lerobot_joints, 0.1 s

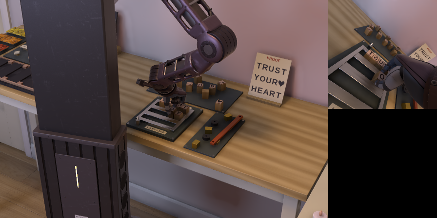R joints -29 51 -54 113 -42 -60 108, 155 -219 869, 0 0 -100, 96 -27 0, 10, tips 13 24 104, 13 55 105, 5 38 53, -8 35 47, -18 35 43. Torso joints 899. Base. Camera -1359 -616 1858, 81 23 -53, 27 -96 -1
{"j1.pos": -28.5, "j2.pos": 51.4, "j3.pos": -54.1, "j4.pos": 112.7, "j5.pos": -42.4, "j6.pos": -59.8, "j7.pos": 107.5, "grip.pos": 12, "thumb_x.pos": 12.6, "thumb_y.pos": 23.8, "thumb_z.pos": 104.3, "index_x.pos": 12.6, "index_y.pos": 54.5, "index_z.pos": 105.2, "middle_x.pos": 5.4, "middle_y.pos": 38.0, "middle_z.pos": 52.7, "ring_x.pos": -8.1, "ring_y.pos": 35.3, "ring_z.pos": 47.4, "little_x.pos": -18.0, "little_y.pos": 34.6, "little_z.pos": 42.9, "t1.pos": 899.2, "forward.pos": 0.0, "left.pos": 0.0, "turn_left.pos": 0.0}

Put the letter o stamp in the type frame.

{"j1.pos": -28.3, "j2.pos": 50.9, "j3.pos": -54.0, "j4.pos": 111.3, "j5.pos": -42.7, "j6.pos": -59.0, "j7.pos": 107.9, "grip.pos": 0, "thumb_x.pos": 13.8, "thumb_y.pos": 39.3, "thumb_z.pos": 99.5, "index_x.pos": 14.5, "index_y.pos": 40.1, "index_z.pos": 100.1, "middle_x.pos": 5.4, "middle_y.pos": 38.0, "middle_z.pos": 52.7, "ring_x.pos": -8.4, "ring_y.pos": 34.9, "ring_z.pos": 47.8, "little_x.pos": -17.4, "little_y.pos": 34.1, "little_z.pos": 43.3, "t1.pos": 899.2, "forward.pos": -0.1, "left.pos": 0.0, "turn_left.pos": 0.0}
